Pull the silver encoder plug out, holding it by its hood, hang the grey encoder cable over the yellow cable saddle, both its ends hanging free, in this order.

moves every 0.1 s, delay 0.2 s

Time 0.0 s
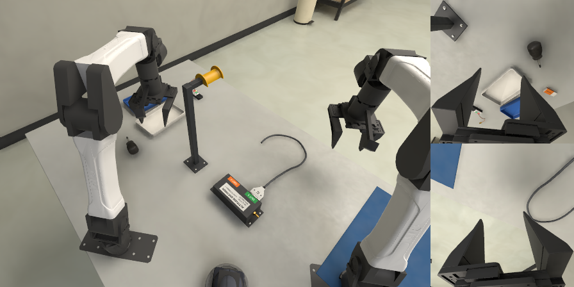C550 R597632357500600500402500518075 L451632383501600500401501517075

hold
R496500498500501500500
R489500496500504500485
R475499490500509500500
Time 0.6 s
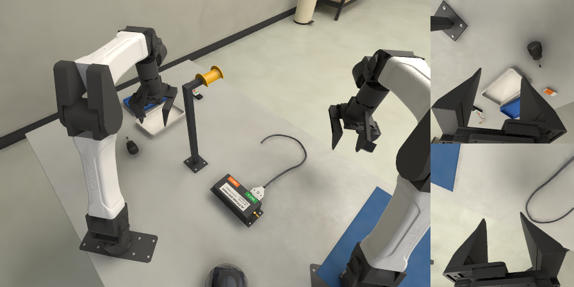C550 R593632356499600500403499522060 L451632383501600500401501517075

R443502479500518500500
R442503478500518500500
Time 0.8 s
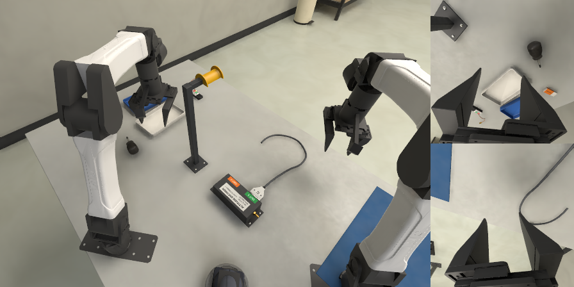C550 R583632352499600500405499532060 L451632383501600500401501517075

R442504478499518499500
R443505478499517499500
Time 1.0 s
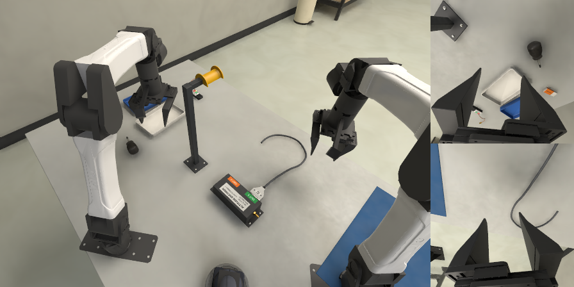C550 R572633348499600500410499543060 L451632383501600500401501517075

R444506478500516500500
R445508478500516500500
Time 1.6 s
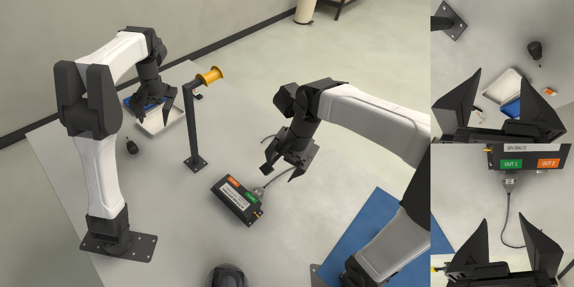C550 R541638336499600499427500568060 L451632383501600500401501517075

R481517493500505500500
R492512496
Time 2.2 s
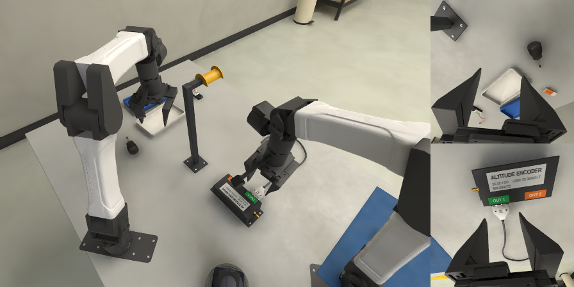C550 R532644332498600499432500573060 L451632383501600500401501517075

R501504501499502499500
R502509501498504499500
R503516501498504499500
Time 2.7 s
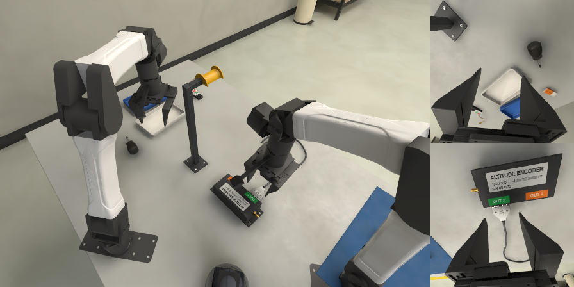C550 R533647333500600497434502575060 L451632383501600500401501517075

R501524500499503500500
R501519500
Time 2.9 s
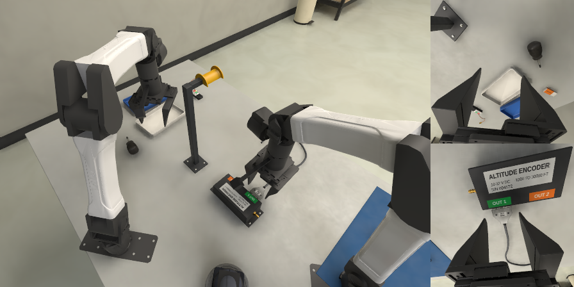C550 R533651333500600496435503576060 L451632383501600500401501517075

R500513500
R499508500
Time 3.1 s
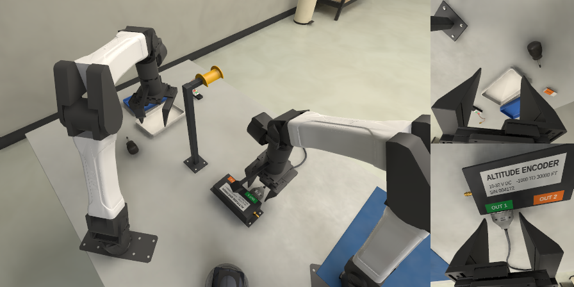C550 R533655333500600496436503577060 L451632383501600500401501517075

hold
R500502500
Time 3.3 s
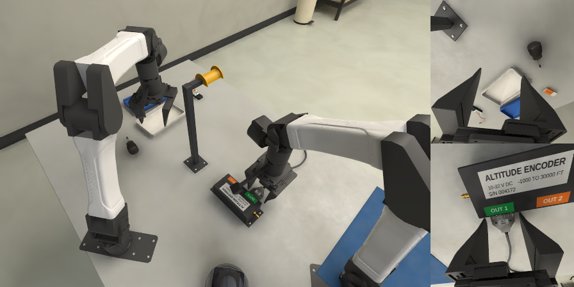C550 R533657333500600496436503577060 L451632383501600500401501517075

R500501500500500500460
R499501500500500500460
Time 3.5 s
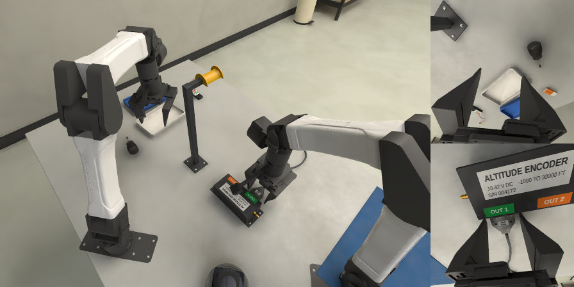C550 R534657333500600496436503577060 L451632383501600500401501517075

R499501501500501500460
R501501500499500500490
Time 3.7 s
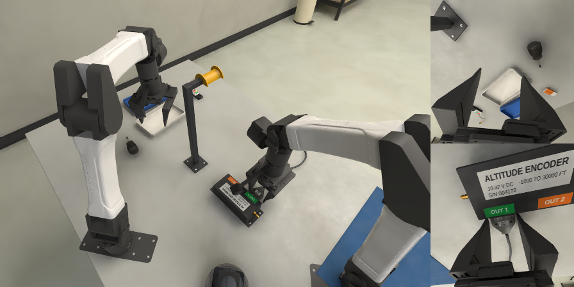C550 R533657333500600497436503577039 L451632383501600500401501517075

R500501499499500500490
R500501499499500500490
hold
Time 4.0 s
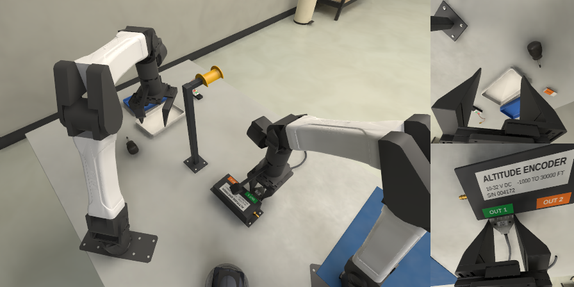C550 R533657333500600496436503577039 L451632383501600500401501517075

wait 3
R509502510504501495500
R517504519509501491500
R523504527513501488500
R530505534516502484500
R535505539518502481500
R540505544520502479500
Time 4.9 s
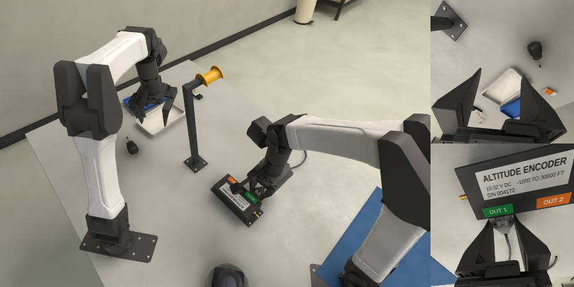C550 R534657334500600497437502578039 L451632383501600500401501517075

R543504547522502477500
R542504547523503477500
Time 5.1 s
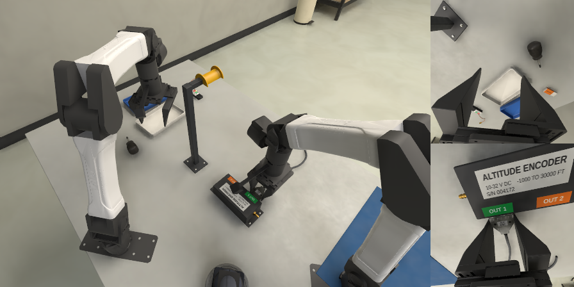C550 R535657335502600498437503578039 L451632383501600500401501517075

R521500525
R510500512506500494500
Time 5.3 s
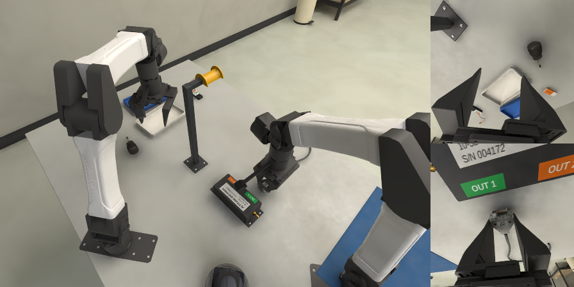C550 R544658344517598513439500579039 L451632383501600500401501517075

hold
hold
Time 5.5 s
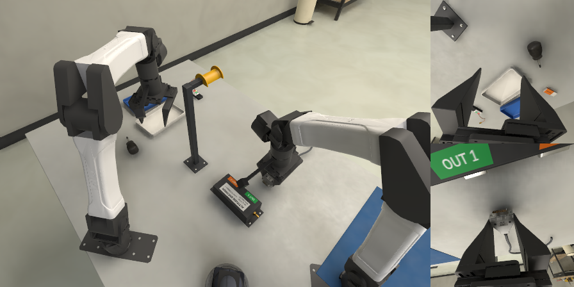C550 R546658347521596517439500579039 L451632383501600500401501517075

R501495507503497499500
R501490514507494499500
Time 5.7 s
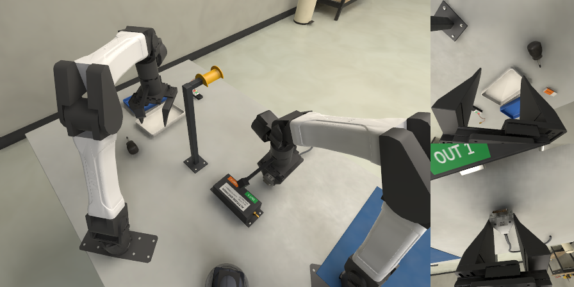C550 R546658347522596517439499579039 L451632383501600500401501517075

R503481526513488499500
R506473537518482499500
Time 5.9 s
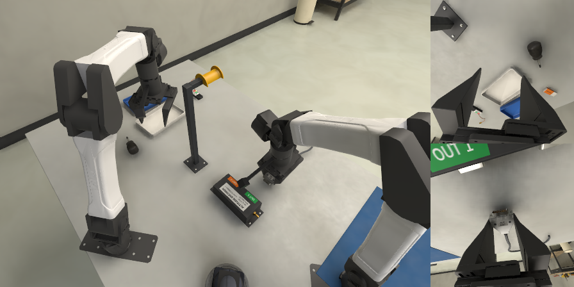C550 R546657349522595521437498577039 L451632383501600500401501517075

R510469544521478498500
R514469546522478498500
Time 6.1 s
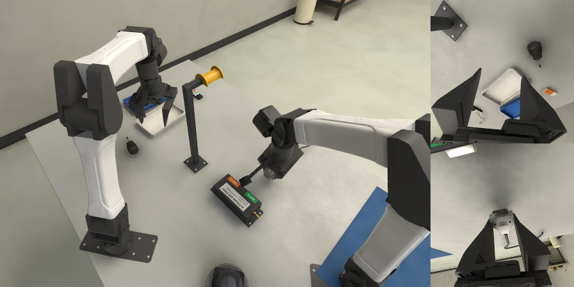C550 R547651357518591536427488567039 L451632383501600500401501517075

R518472546522478497500
R521473546522478498500
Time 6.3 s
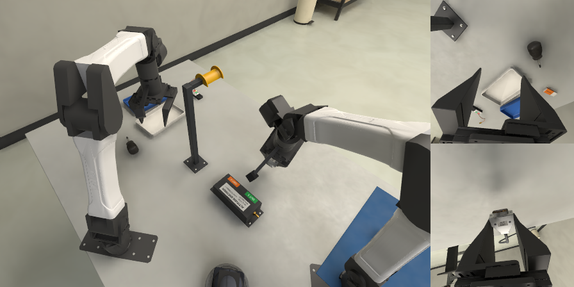C550 R549647363514587547420482557039 L451632383501600500401501517075

R523474546522478498500
R524476545522478498500
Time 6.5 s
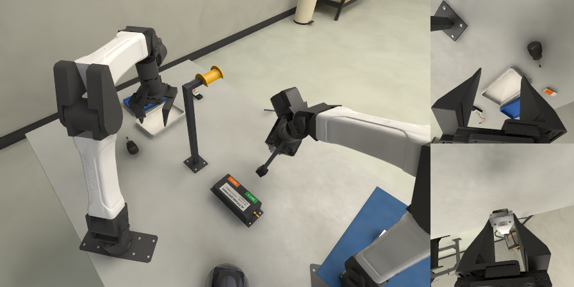C550 R552642371507580560412476542039 L451632383501600500401501517075

R525477544523478498500
R524477544523478499500
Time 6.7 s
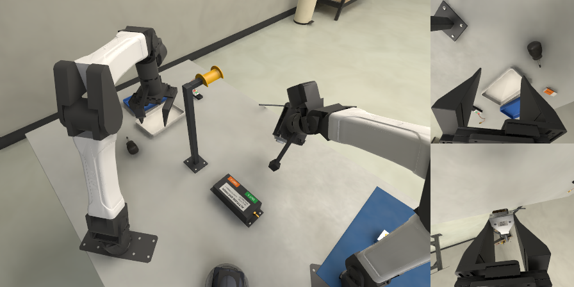C550 R557638379499571570407473526039 L451632383501600500401501517075

R522476543523478499500
R520478541523478498500
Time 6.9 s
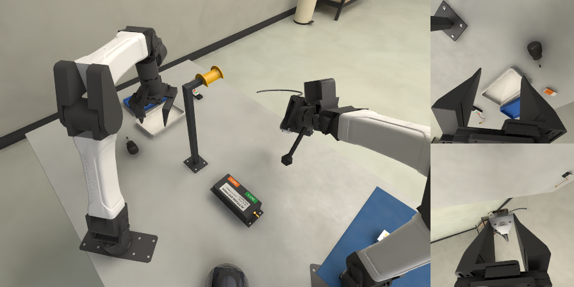C550 R562634389486558580405471504039 L451632383501600500401501517075

R517481537523478498500
R514480536523477498500
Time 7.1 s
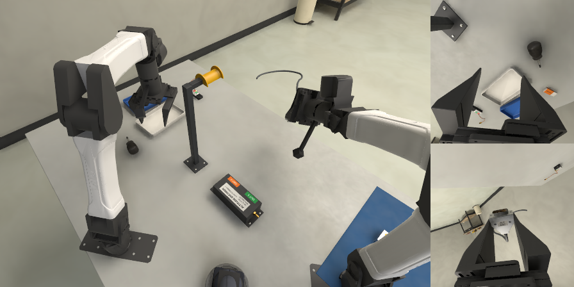C550 R565631395478550584405471491039 L451632383501600500401501517075

R509479534523477498500 L501499498502500499500
R504479531523478498500 L502497494505501498477
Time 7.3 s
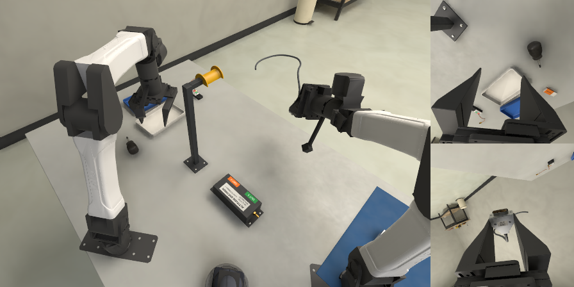C550 R568628401466539586407475474039 L451632383501600500401501517075

R497480528523478499500 L504493488510502496500
R490480524523478499500 L506489483515503494500
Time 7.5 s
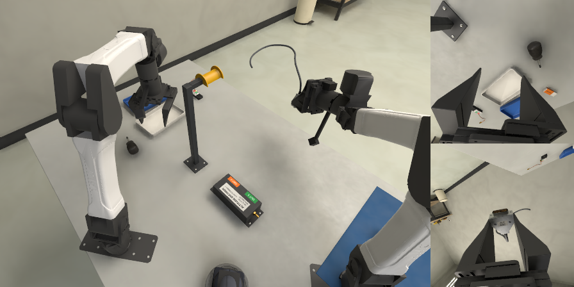C550 R569625407454528584411480458039 L451632382502600503401501517068

R483481519523478498500 L510486477520504493500
R476482515522479498500 L513484473523504492500
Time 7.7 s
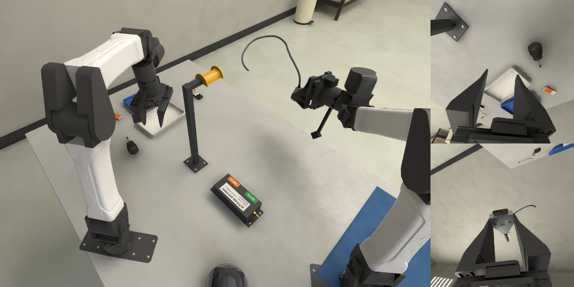C550 R568622411442517580418487444039 L452630379505599511402503519052

R472484511520481498500 L516483471524504491500
R469485508518483499500 L519482469524504490500
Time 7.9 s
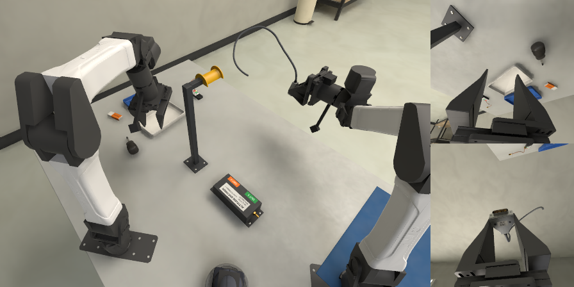C550 R563619414432507573427496432039 L454627374510596526403504522052

R468487504515485499500 L524481469524504491500
R468489502513488499500 L527480469524504492500
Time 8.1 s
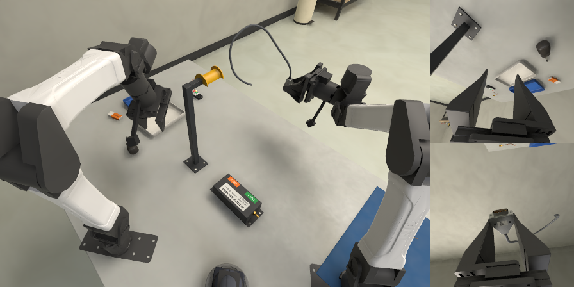C550 R558617416424500565435504424039 L457623368517590540404507525052

R472490500510490499500 L532478470525503492500
R476492500509492499500 L535477471524503492500
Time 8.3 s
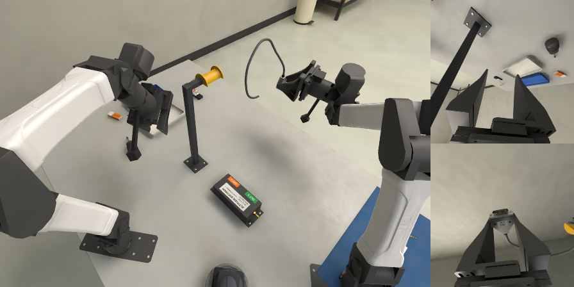C550 R552615416419495559441510420039 L462619363523582553405507529052

R483494499 L538476475523503492500
R489496500505497500500 L541475478522503493500
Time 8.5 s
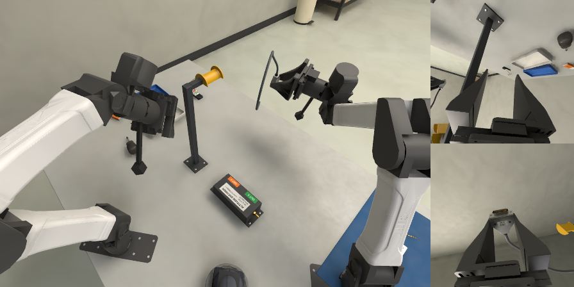C550 R547614416416493554446515417039 L469615357528571564406507533052

L544475483522503494500
L546475488521502494500
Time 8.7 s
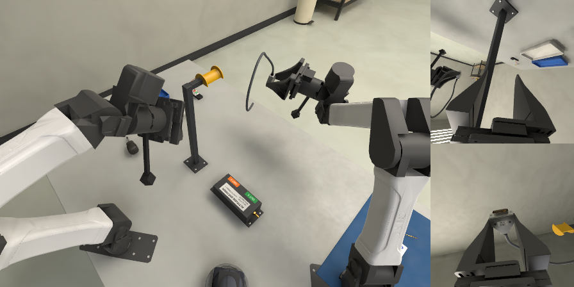C550 R545613416415492552447517417039 L477611353533560573407507536052

L547475494520502494500
L548475498519503494500
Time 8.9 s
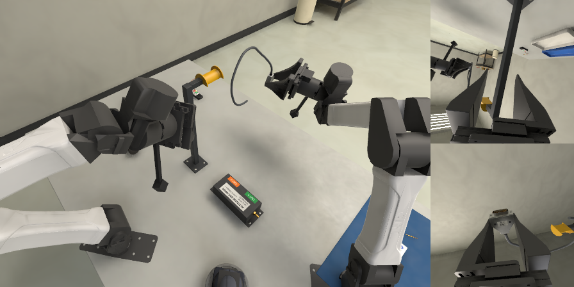C550 R545613416415491552448518417039 L485606350536548580408505539052

L546477502518503494500
L542479506516503495500
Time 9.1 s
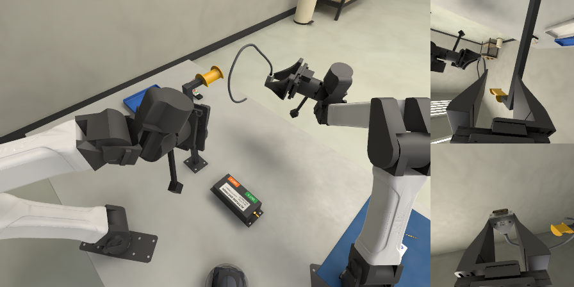C550 R545613416415491552448518417039 L494601350539536584409503541052

R499498500 L534483508513502496500
L527487508511502497500
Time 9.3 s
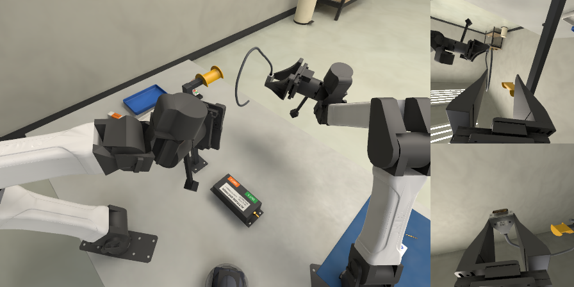C550 R545613416415491552448518417039 L502597350542526587410502543052

L519491507508501498500
L512494505505500499500
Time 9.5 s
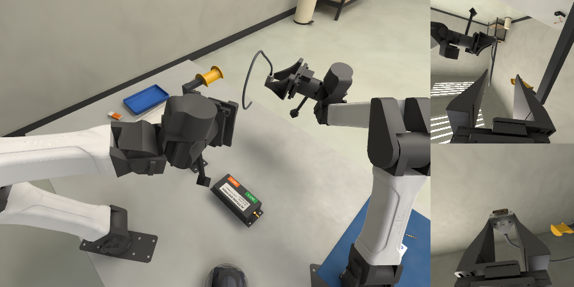C550 R545613416415491552448518417039 L508595352544519588410501544052

hold
L502498501
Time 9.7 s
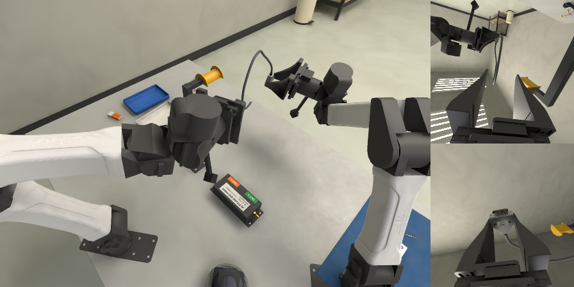C550 R545613416415491552448518417039 L510594353544515588411500545052

hold
hold
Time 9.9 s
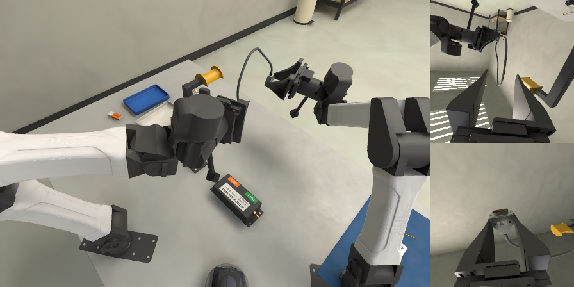C550 R545613416415491552448518417039 L511594353544515588411500545052

hold
hold
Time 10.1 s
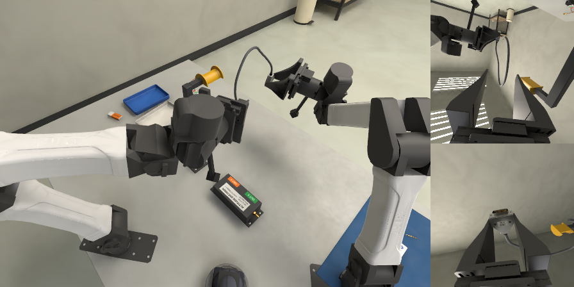C550 R545613416415491552448518417039 L511594353544515588411500545052

hold
hold
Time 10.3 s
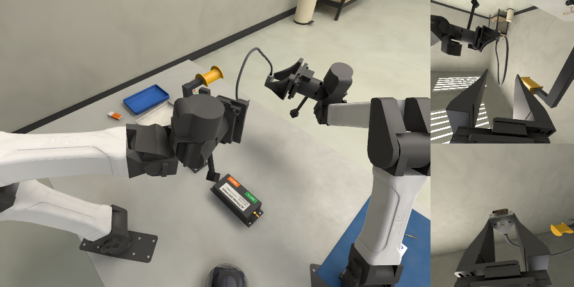C550 R545613416415491552448518417039 L511594353544515588411500545052

hold
hold
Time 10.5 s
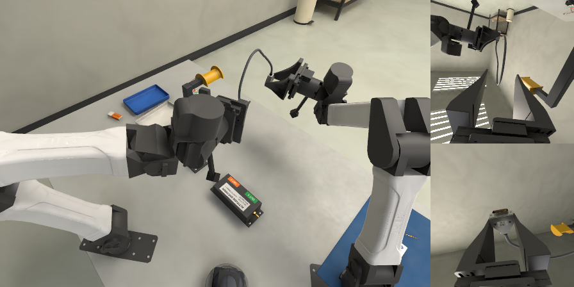C550 R545613416415491552448518417039 L511594353544515588411500545052

L502497508501500499500
L504496517502500499500
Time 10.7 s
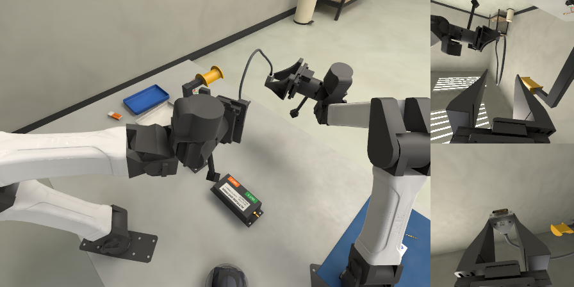C550 R545613416415491552448518417039 L511594353544515589410500545052

L508496527502501499500
L511498534502501499500
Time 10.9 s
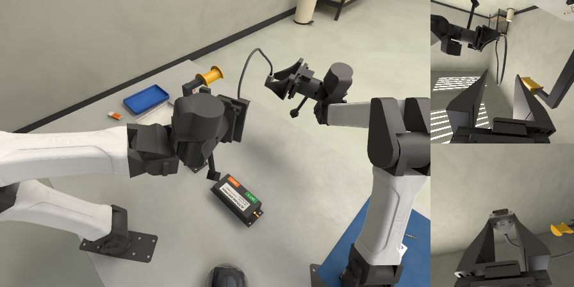C550 R545613416415491552448518417039 L511593356544514589411500545052

L513500534
L513501530501500499500
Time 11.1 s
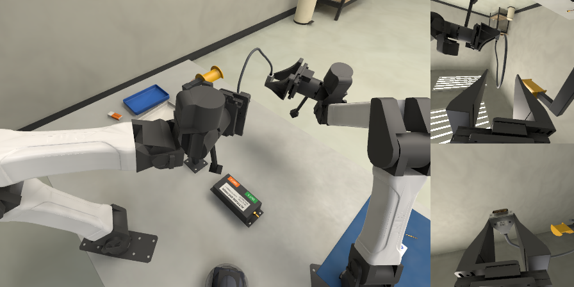C550 R545613416415491552448518417039 L513593362545513588411500545052

L510500522
L508500515
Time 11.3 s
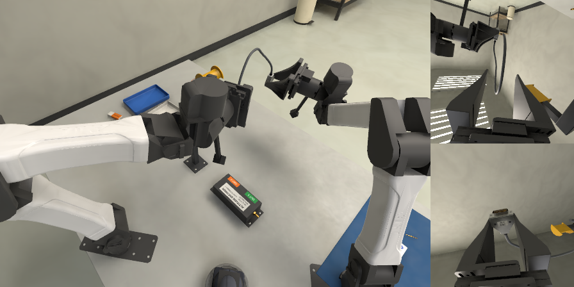C550 R545613416415491552448518417039 L516593368545512589411500545052

hold
hold
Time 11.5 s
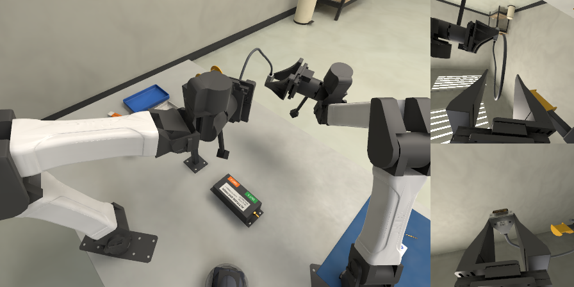C550 R545613416415491552448518417039 L517594371545512589411501545052

hold
L501498501501500500460
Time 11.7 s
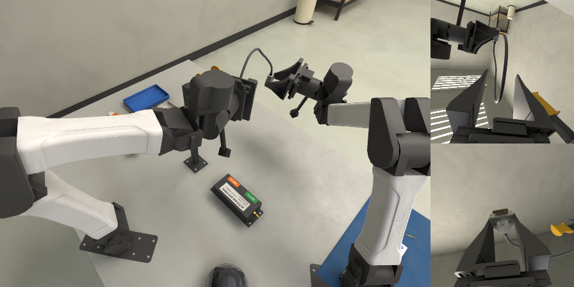C550 R545613416415491552448518417039 L517594371545512589411501545052

L501498501501500500460
L501498501501501500460
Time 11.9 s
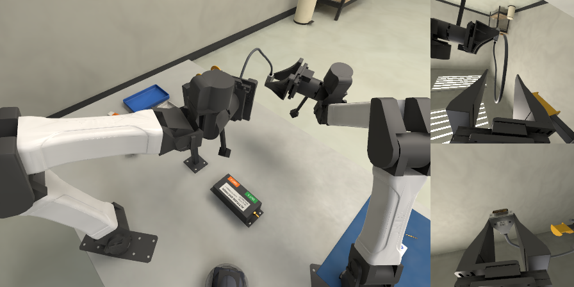C550 R545613416415491552448518417039 L517594371545512589411500545043

L501498501501501499478
hold
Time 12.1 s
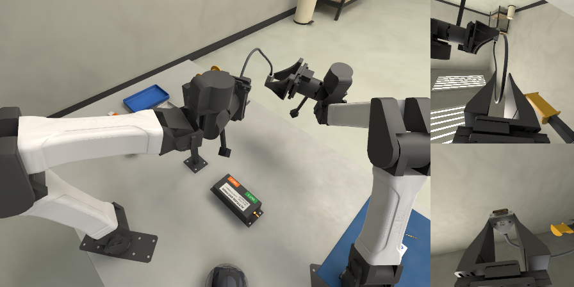C550 R545613416415491552448518417039 L517594371545512589411500545005

L500499500500500500500
hold
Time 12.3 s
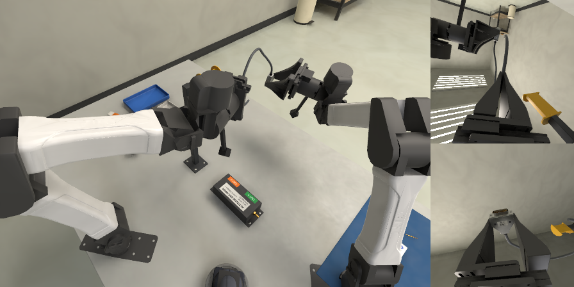C550 R545613416415491552448518417039 L517594371545512589411500545005

hold
R493498499500498500500 L499499501500499500500
R485499497499496500500 L498499501500497500500
R470501495497493500500 L495500502500494500500
